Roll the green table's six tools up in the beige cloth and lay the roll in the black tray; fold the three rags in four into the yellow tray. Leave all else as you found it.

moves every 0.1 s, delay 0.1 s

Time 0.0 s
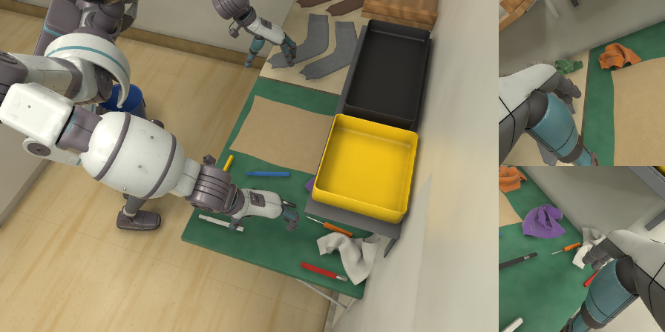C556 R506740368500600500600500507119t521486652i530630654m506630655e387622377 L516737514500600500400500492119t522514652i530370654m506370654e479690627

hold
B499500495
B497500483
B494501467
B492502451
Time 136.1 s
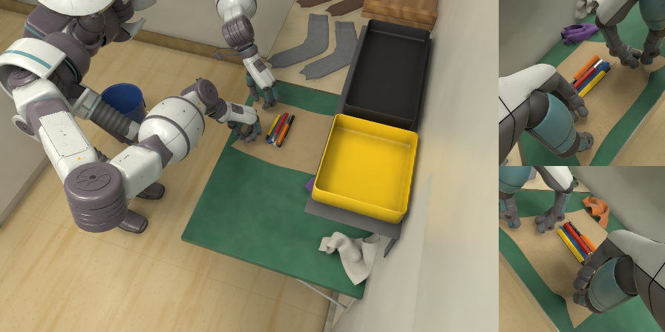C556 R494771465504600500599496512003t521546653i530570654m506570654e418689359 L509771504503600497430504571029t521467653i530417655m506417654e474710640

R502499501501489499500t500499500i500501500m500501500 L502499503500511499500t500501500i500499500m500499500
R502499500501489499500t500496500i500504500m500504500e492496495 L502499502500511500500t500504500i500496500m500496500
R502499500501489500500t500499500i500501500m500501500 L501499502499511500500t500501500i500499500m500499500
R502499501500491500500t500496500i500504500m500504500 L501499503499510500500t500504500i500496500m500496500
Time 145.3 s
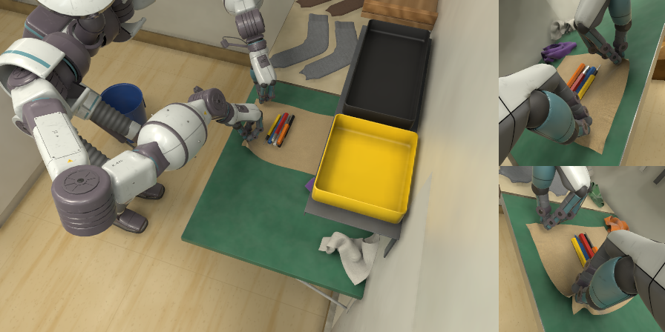C556 R496769465504600502592495538000t518551654i530561654m504559653e413687357 L511769506503600495452505588000t522448653i531438655m509443653e471708643

R500500500
hold
hold
Lt501497499i500503499m500497501
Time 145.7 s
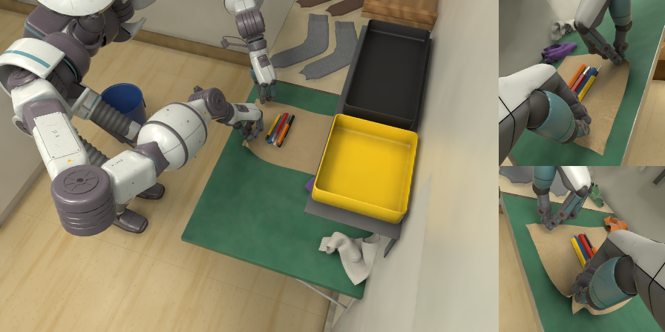C556 R496769465504600502592495538000t518551654i530561654m504559653e413687357 L511769506503600495452505588000t521448653i530435655m506439653e471708643

Lt501498499i501502499
Lt500500499i501501499
Lt500500499
Lt500499499
Lt501498499i500502499
Lt501500500i499500500m500498500
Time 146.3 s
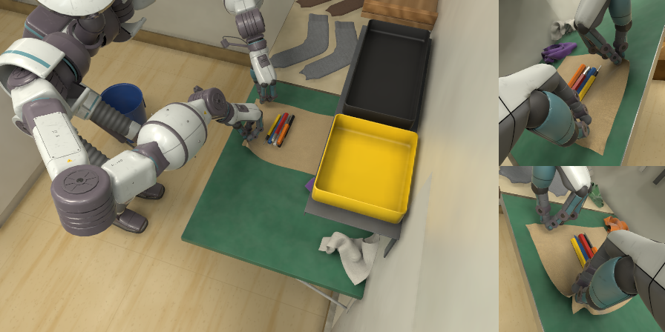C556 R496769465504600502592495538000t518551654i530561654m504559653e413687357 L511769506503600495452505588000t520449652i531435655m506437654e471708643

R500501500 Lt501502500i500498500m500497500
L500501498501500501500t500507500i500493500m500492500
R500502500 L500501497t501504500i500496500m500496500
R500502500 L500502496t500506501i500494501m500495501
R500503500 L500502496501501500500i500497501m500497501
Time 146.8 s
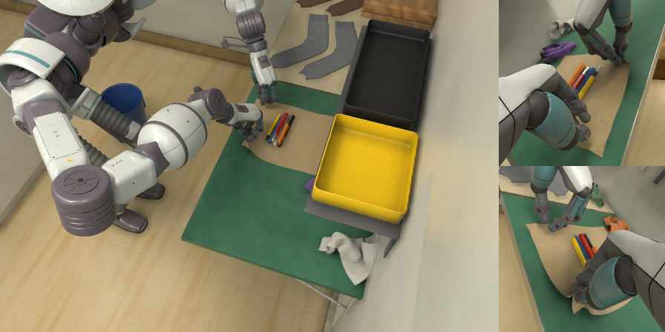C556 R496770465504600502592495538000t518551654i530561654m504559653e414688357 L511769505502600496452504588004t521454653i530429655m506431654e472709642

R500503500 L500502496t500506501i500494500m500494501
R500503500 L501501496501500501500t501501500i499499499m500498500
R500503500 L501502495501500501500t501503500i499497499m500496500
R500503500 L500502495t501500500i499500500m500499500
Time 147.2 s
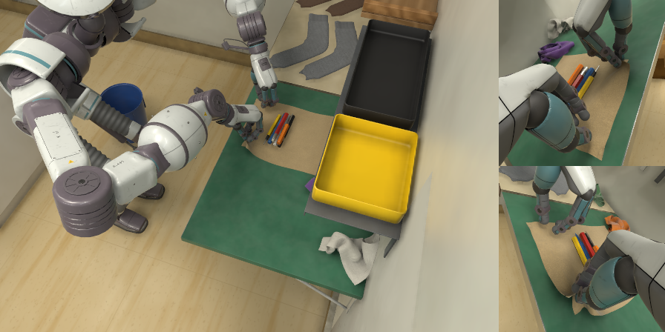C556 R496771465504600502592495538000t518551654i530561654m504559653e414688357 L511770503501600498453503588012t521458653i530426654m506426655e474709639

R500504500e500498499 L500503496501501501500t500504500i500496500m500496500
R500503500 L500502496t500502500i500499500m500499500
R500502500 L501502496t500505500i500496500m500496500
L500502497t500501500i500499500m500499500
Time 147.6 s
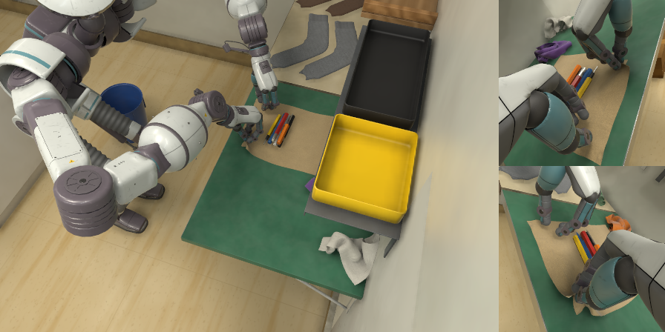C556 R496772465504600502592495538000t518551654i530561654m504559653e414688357 L511771501500600499454501589018t521461653i530423654m506423655e476709638

R500501500 L500503498t500504500i500496500m500496500
R500501500 Lt500501500i500499500m500499500
L500503499t500504500i500496500m500496500
L500503499t500501500i500499500m500499500
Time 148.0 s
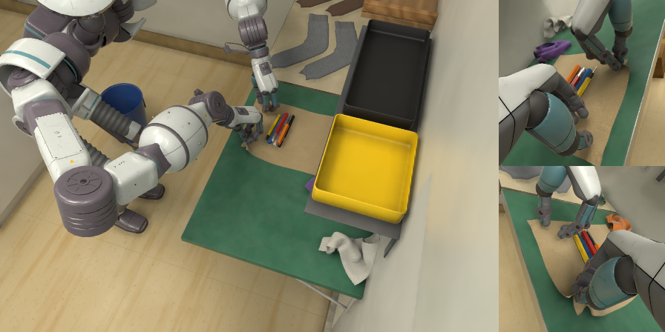C556 R496772465504600502592495538000t518551654i530561654m504559653e414689357 L511772501500600499454501589023t521464653i530420655m506420655e477709637

L500504500t500504500i500496500m500496500
L500503500t500501500i500499500m500499500e500497500
L500504500t500504500i500496500m500496500
L500503500t500501500i500499500m500499500
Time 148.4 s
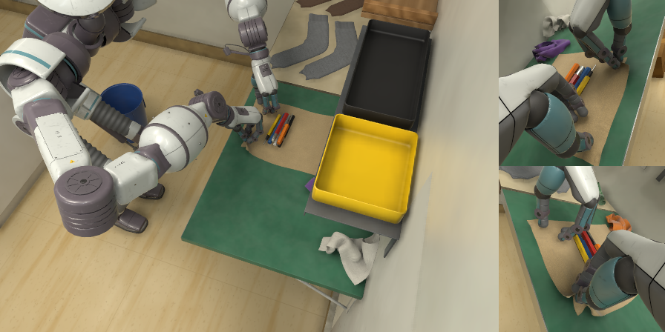C556 R496772465504600502592495538000t518551654i530561654m504559653e414688357 L511773500500600498454501589029t521467653i530417655m506417655e477709637

L500504501t500504500i500496500m500496500
L500503500t500501500i500499500m500499500
Lt501504500i500496500m500496500
L500501500t501507500i500494500m500494500
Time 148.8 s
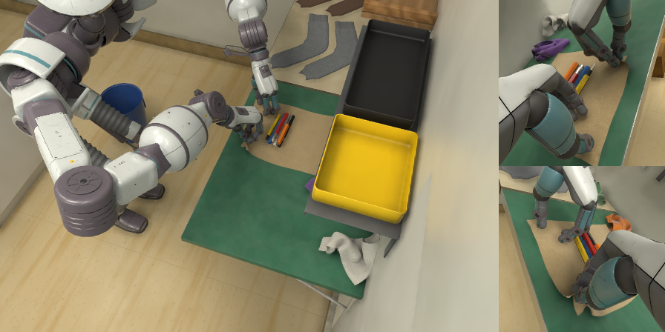C556 R496772465504600502592495538000t518551654i530561654m504559653e414688357 L511775500500600499454501589035t521469653i530414655m506414655e477710637

Lt500510500i500490500m500490500
Lt500511500i500489500m500489500
Lt500512500i500489500m500489500
Lt500508500
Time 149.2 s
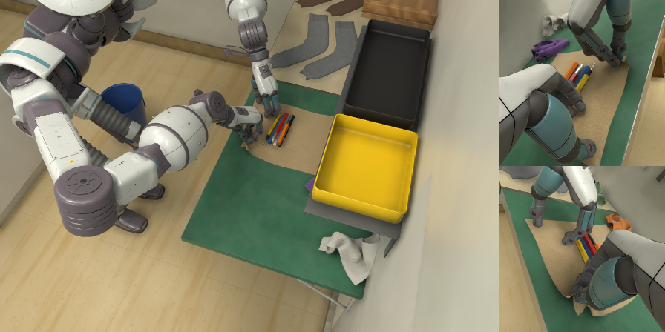C556 R496772465504600502592495538000t518551654i530561654m504559653e414688357 L511775501500600499454501589059t521481653i530402655m506402655e477710637

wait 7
L500501500
L500503500
L500504500
hold
L500504500t501501500
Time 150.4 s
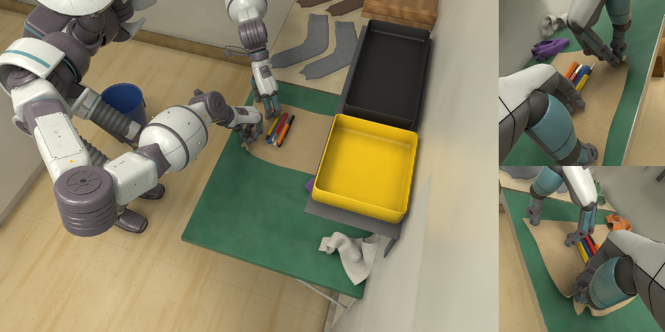C556 R496772465504600502592495538000t518551654i530561654m504559653e414688357 L511775500500600499454501589067t521486653i530398655m506398655e477710636

L500504500500500500500
hold
hold
hold
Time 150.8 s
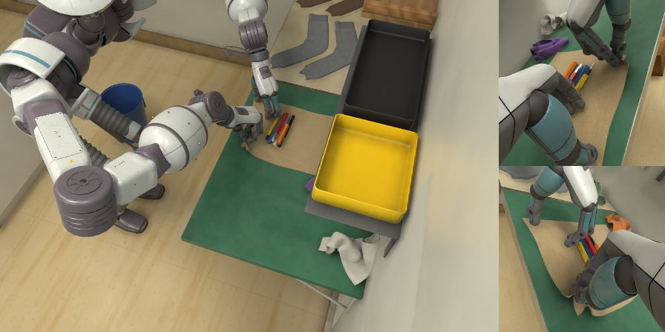C556 R496772465504600502592495538000t518551654i530561654m504559653e414688357 L511775500500600500454500589067t521486654i530398655m506398655e477710636

hold
Lt501501501
hold
Lt502502501m500499500
Lt502502500
hold
Lt501498500i500503500m500504500
Lt501496500i500505500m500505500
Lm500505500
Lt501495500i500505500m500505500
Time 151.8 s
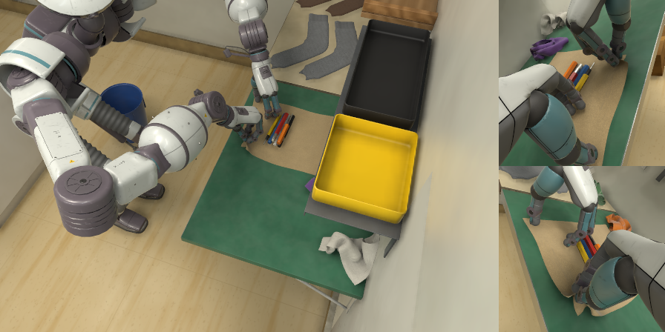C556 R496772465504600502592495538000t518551654i530561654m504559653e414688357 L511775500500600500454500589063t521485653i530402655m506401655e477710636

Li500505500m500506500
Li500505500
L500503500t501495500i500505500m500506500
Li500505500m500506500
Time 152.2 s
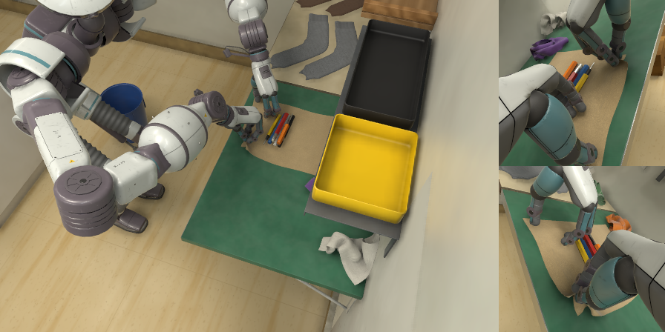C556 R496772465504600502592495538000t518551654i530561654m504559653e414688357 L511775501500600500454500589057t521484653i530408655m506407655e477710636

Lt501494500i500505500m500506500
Lt501494500i500505500m500506500
L500504500i500505500m500506500
Lt501494500i500505500m500506500
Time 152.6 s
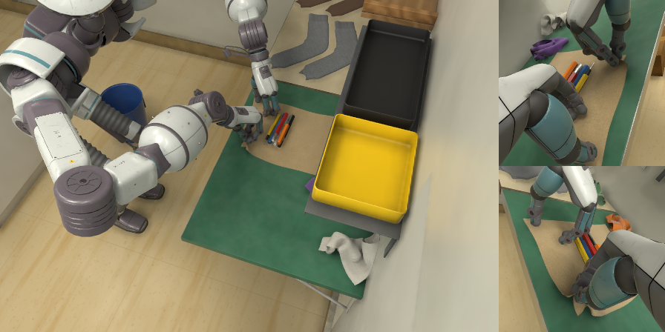C556 R496772465504600502592495538000t518551654i530561654m504559653e414688357 L511775500500600500454500589049t521483653i530414655m506412655e477710636

Lt501493500i500505500m500506499
Lt501493500i500505500m500507499
Lt501492500i500505500m500506499
L501503500t501492500i500505500m500505500
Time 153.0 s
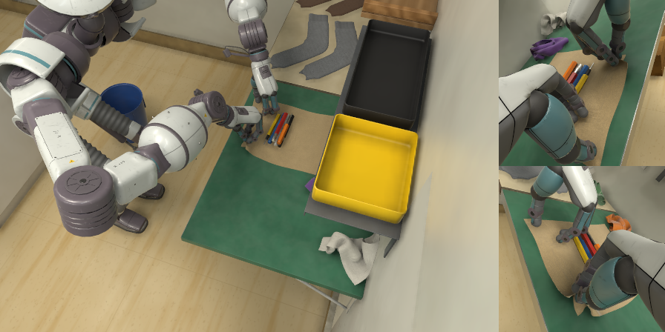C556 R496772465504600502592495538000t518551654i530561654m504559653e414688357 L511775501500600500454500589040t521481654i530420655m506420654e477710636

Lt501492499i500505500m500505500
Lt501491499i500505500m500505500
Lt500491499i500506500m500505500
Lt500492500i500506500m500505500
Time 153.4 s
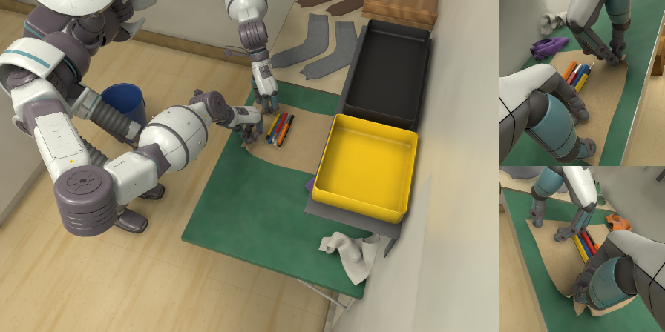C556 R496772465504600502592495538000t518551654i530561654m504559653e414688357 L511775500500600500454500589029t521474653i530426655m506426654e477710636

L500504500t500493500i500506500m500505500
Lt500494500i500507499m500505500
Lt500493500i500507499m500505500
Lt500492500i500507499m500505500
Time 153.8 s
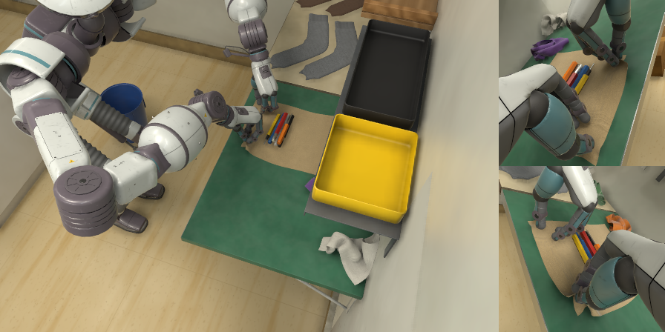C556 R496772465504600502592495538000t518551654i530561654m504559653e414688357 L511775501500600499454500589017t521470654i530433655m506432655e477710636

Lt500492500i500505500m500505500
L501504499t500490499i500505500m500505500
Lt500489499m500505500
L501503499t501488499
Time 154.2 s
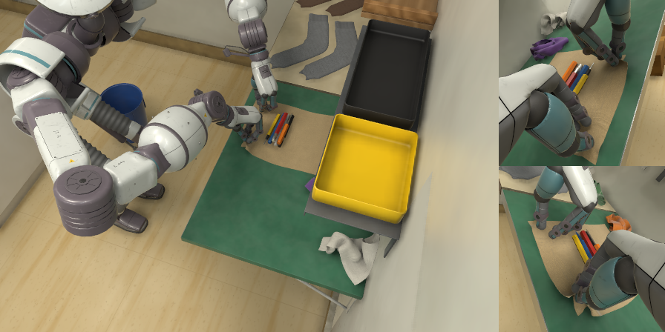C556 R496772465504600502592495538000t518551654i530561654m504559653e414688357 L511775501500600500454500589008t521467654i530439654m506438655e477710636

Lt501488499
L501504500t501490499
L501504500t500489499
Lt500490499
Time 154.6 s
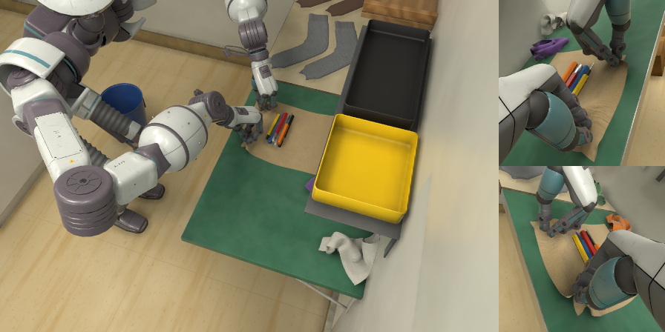C556 R496772465504600502592495538000t518551654i530561654m504559653e414688357 L511775501500600500454500589000t521460654i529442653m506439655e477710636

Lt500489499
Lt500488499
Lt500488499
Lt500490497i500499500
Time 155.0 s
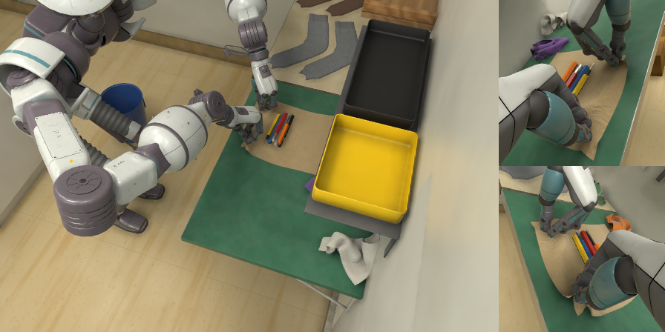C556 R496772465505600502592495538000t518551654i530561654m504559653e414688357 L511775501500600500454500589000t521457656i530441654m506439655e477710636

L502504499t502476492i500508497m500505498
R501499499 L502502499t504463485i499517492m501509495
R502498499 L502498499t506457480i498522489m501511493
R502496498 L502494500m501509494
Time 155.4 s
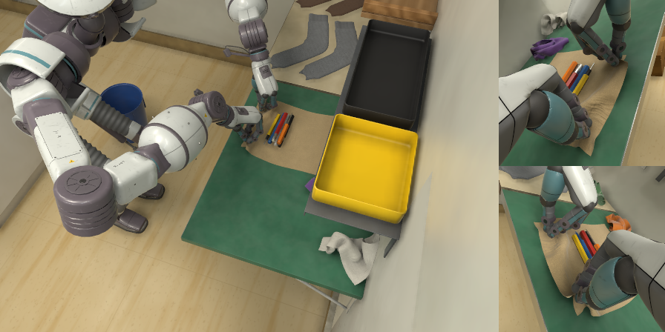C556 R497772465504600502592495538000t518551654i530561654m504559653e414688357 L511775500500600499454500589000t520450654i530440654m505443653e477710636

R501495499 L501491501t506461482
R501494499 L501490501t506463482m503507496
R501495499 L501490500
R502496498 L502491500t506463482
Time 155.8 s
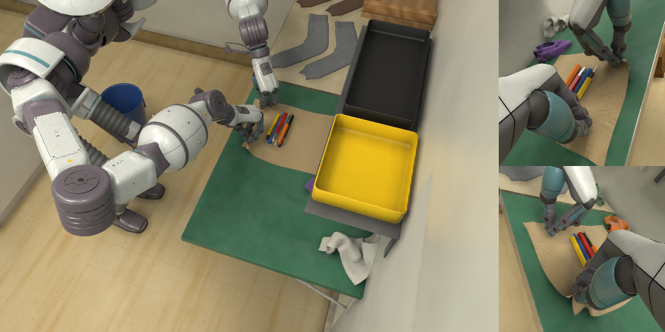C556 R497770464504600502592495538000t518551654i530561654m504559653e413687357 L512771501500600499454501589000t521449654i531440654m508442653e477709637

R501497498 L502494500t501499499i499496500m498494501
L501497500m497494501
Lt500500499
Lt502483494i499510496m499502499
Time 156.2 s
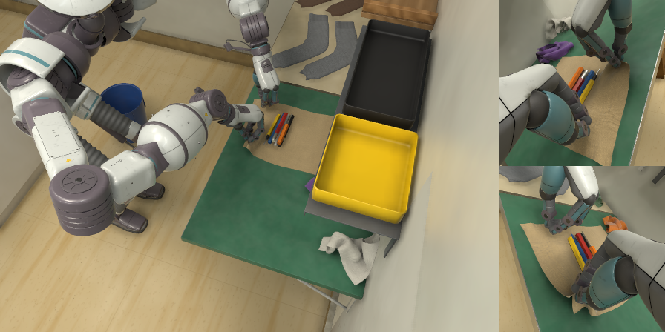C556 R497769464504600502592495538000t518551654i530561654m504559653e413687357 L512769501500600499454501589000t520450653i530435655m506437654e477708637

Lt503481493i499512496m500505498
Lt502484494i500509496m500504498
Lt502493497i500503498m500499499
R500501500 L499500499500501500500t501501499i500498499m500497500
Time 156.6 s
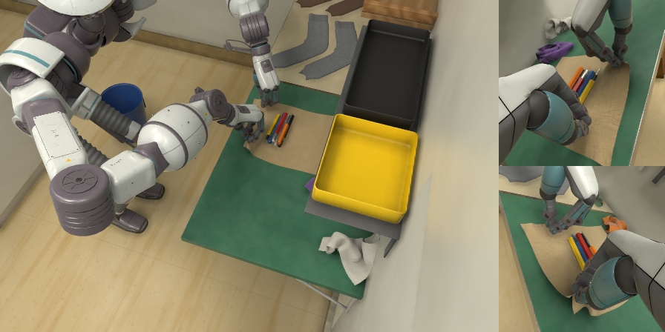C556 R497769464504600502592495538000t518551654i530561654m504559653e413687357 L512769501500600499454501589000t520447652i531436654m506437653e477708637

R499502500 L499501499t501509501i501492501m500492501
R499503500 L499501499500502500500t501507501i500495501m500495501
R499503499 L499501499500502500500t501509501i500493501m500493501
R499503499 L498501499500502500500t500504500m500497500
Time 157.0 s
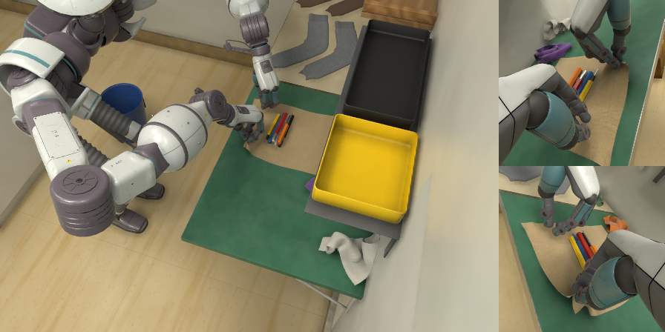C556 R497770464504600502592495538000t518551654i530561654m504559653e413687356 L512769500500600499456501590005t521455653i531429655m506430654e477708637

R499503499 L498501499500503500500t500506500i500494500m500494500
R499504499 L498501498500503500500t500502500i500498500m500498500
R499504499 L498501498500503500500t500504500i500496500m500495500
R498504500 L498502498501503500500i500498500m500498500
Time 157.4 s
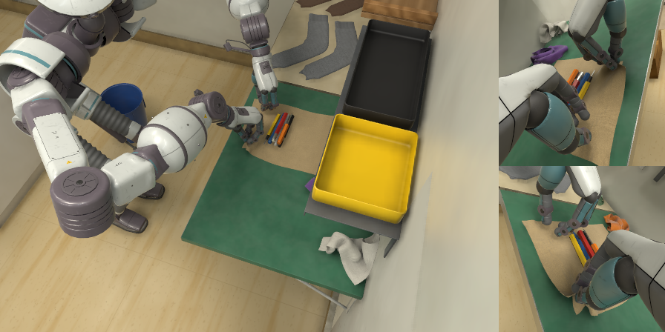C556 R497771463504600502592495538000t518551654i530561654m504559653e413688356 L511770500500600499460501592014t521459653i531425655m506426654e477708636

R498504500 L498502498501503500500t501505500i499495499m500494500
R499504499 L498502498500503500500t501502500i499499499m500498500
R499503499 L498502498500503500500t501504500i499496500m500495500
R499502500 L498502498500503500500t500502500m500498500
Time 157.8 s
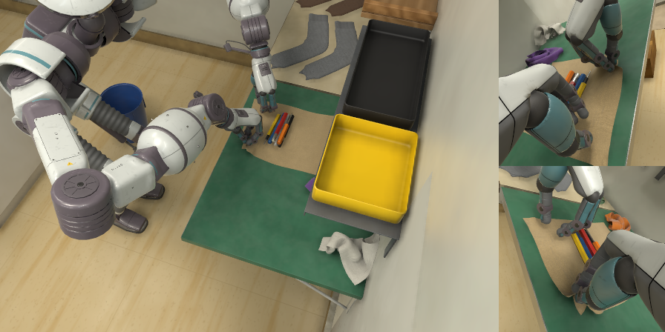C556 R496773463504600502592495538000t518551654i530561654m504559653e412690356 L510771499500600500464500593021t521463653i530421654m506421654e478709635

R499502500 L498501498500503500500t500505500i500494500m500494500
L498502498t500502500i500498500m500498500
L498502499500502500500t500505500i500495500m500495500
L499502499t500502500i500498500m500498500
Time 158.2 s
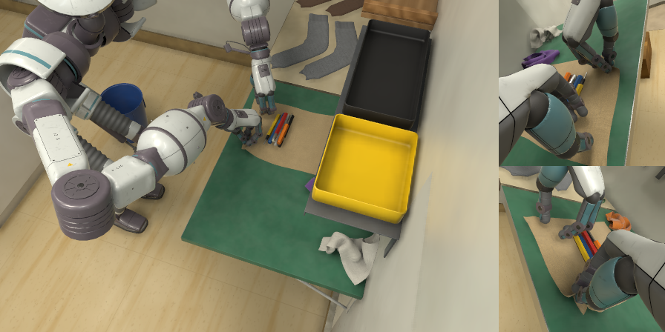C556 R496774463504600502592495538000t518551654i530561654m504559653e412690356 L509772498500600500467500594030t521467653i530417654m505417654e478709635

L500502499500501500500t500506500i500495500m500495500
L499502499500501500500t500502500i500498500m500498500
L499503500t500505500i500496500m500495500
L500503500t500502500i500498500m500498500
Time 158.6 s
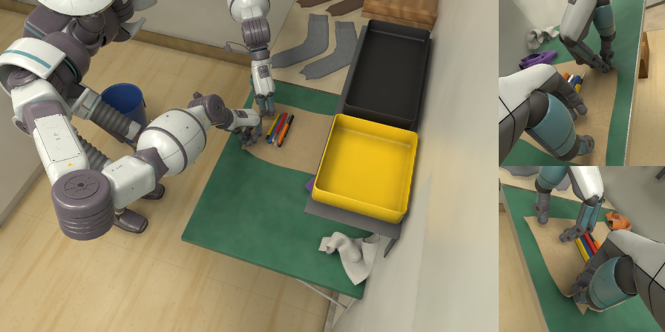C556 R496773463504600502592495538000t518551654i530561654m504559653e412690356 L509772498500600500468500595038t521471653i530413654m505412654e479710635

L500504500t500505500i500495500m500495500
L500504500t500502500i500498500m500498500
L500504500t501505500i500495500m500495500e500498501
L500504500t501502500i500498500m500498500
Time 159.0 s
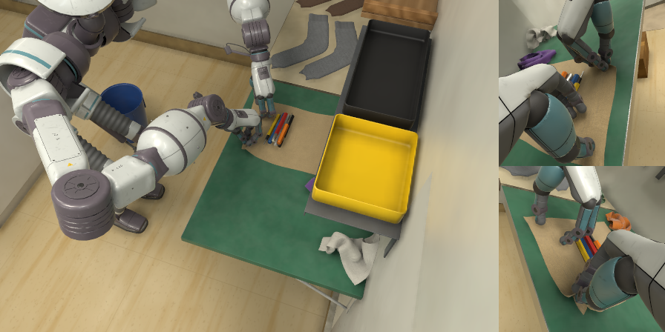C556 R496774463504600502592495538000t518551654i530561654m504559653e412690356 L509774498500600500468500595046t521475653i530408655m505408654e479710635

L500503500t500505500i500495500m500496500
L500503500t500502500i500499500m500499500
L500502500t500505500i500496500m500496500
Lt500507500i500493500m500493500
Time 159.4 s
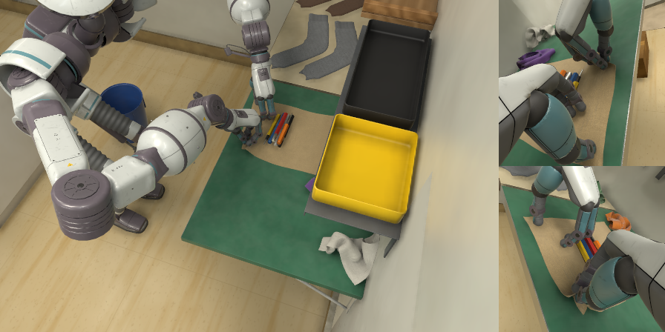C556 R496773463504600502592495538000t518551654i530561654m504559653e412690356 L509775498500600500468500595054t521479653i530405655m505405654e479710634

L500501500t500511501i500490500m500490500
Lt500513500i500489500m500489500
hold
Lt500509500
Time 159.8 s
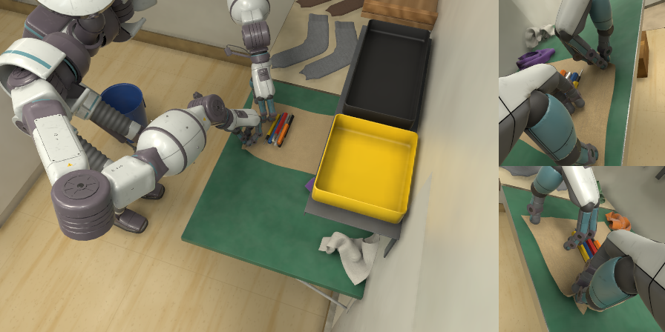C556 R496773463504600502592495538000t518551654i530561654m504559653e412690356 L509775498500600500468500595077t521490653i530393655m505393654e479710634

Lt500506500
Lm501499500
L500502500m501499500
L500503500
L500504500
Lt501501500
hold
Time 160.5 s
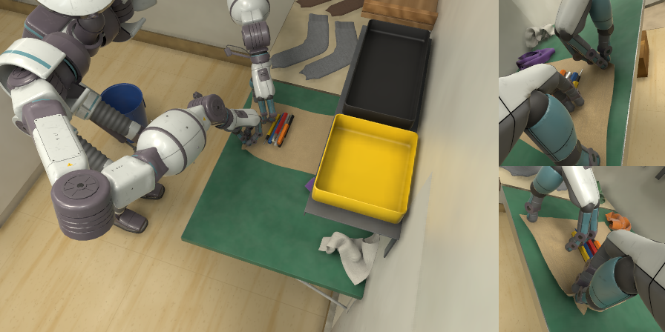C556 R496773463504600502592495538000t518551654i530561654m504559653e412690356 L509775498500600500468500595082t521494653i530392655m506392654e479710634

Lt501500500
L499505501m500498501
Lt500499500
hold
L500504500
Lt501499500
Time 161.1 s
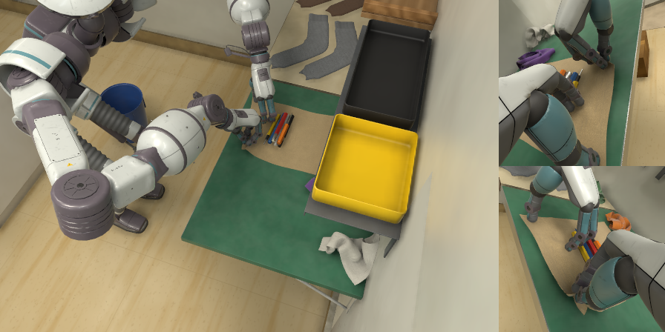C556 R496773463504600502592495538000t518551654i531561654m504559653e412690356 L509775498500600500468500595081t521494653i530392655m506392655e479710634

Lt501499501
Lt501498501
hold
Lt501500500
L500505500501500501500t500497500i500502500m500501500
Lt500493500i500505500m500502500
L500504500502500501500t500490500i500507500m500504500
L500504500502500502500t500492500
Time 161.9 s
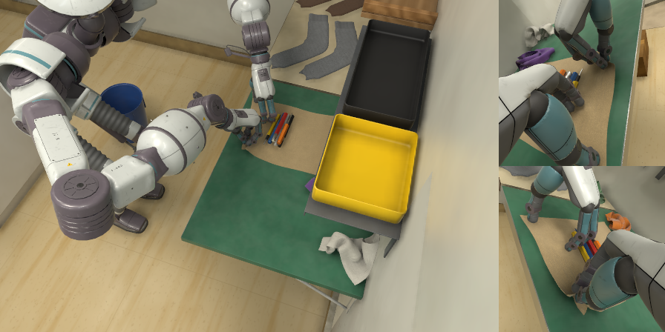C556 R496773463504600502592495538000t518551654i530561654m504559653e412690356 L509775498500600501468499595078t521492654i530394655m506392654e479710634

L500505500t500496500m500504500
Li500504500m500505500
Li500503500
Lt500501499i500502500
